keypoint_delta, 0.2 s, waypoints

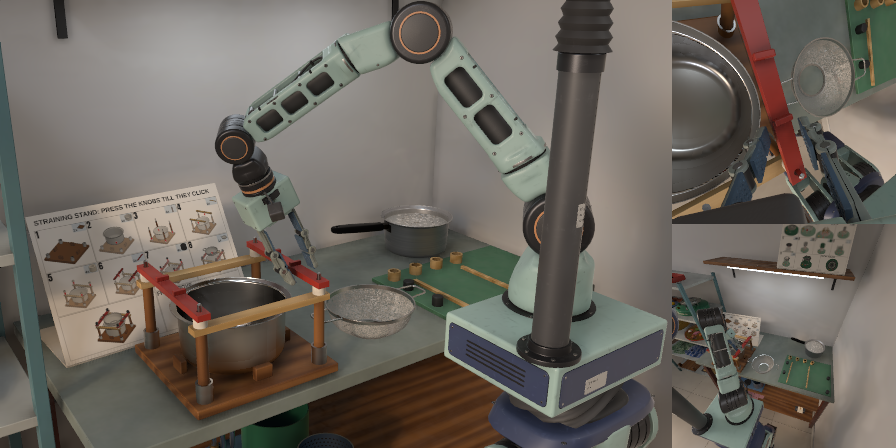R -68 503 1259, 35 91 24, 74 -42 52, 42. Base. Camera 1551, 0 32 95, 100 -1 0

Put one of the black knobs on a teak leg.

R501500500495502497502500502 B500500500
